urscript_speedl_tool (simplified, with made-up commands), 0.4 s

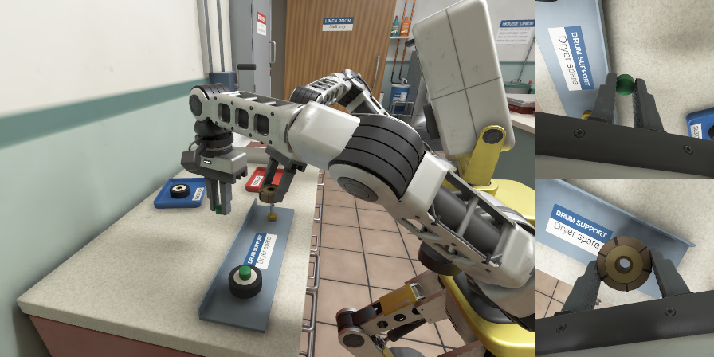R 11 288 546, -34 93 -16, -43 0 90, 57. L -98 284 469, 0 100 0, -87 0 50, 20. Base. Camera 389, 0 43 90, 100 0 0

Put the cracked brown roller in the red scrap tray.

right: speedl(in_tool([0.003, -0.003, 0.001, 0.00, 0.00, 0.00]), a=5)
right: rq_move(146)
left: speedl(in_tool([0.004, -0.001, 0.002, 0.00, 0.00, 0.00]), a=5)
left: rq_move(255)
set_base([-0.001, 0.000, 0.479])
